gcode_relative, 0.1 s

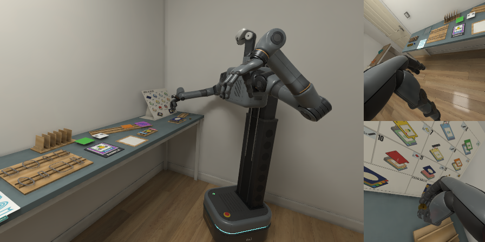R 392 -685 870, 1 1 -100, 30 -95 0, 12, tips 17 32 123, 25 60 125, 6 60 124, -13 42 57. L 386 468 1175, 0 0 -100, -100 0 0, 96, tips 17 13 122, 29 -106 123, 6 -107 125, -18 -107 121. Base. Camera 764 1084 1257, -25 -93 -27, -97 25 3

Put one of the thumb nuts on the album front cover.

T1 G91 G1 X0.0 Y0.1 Z6.9 A0.0 B0.0 C0.0 S0.0
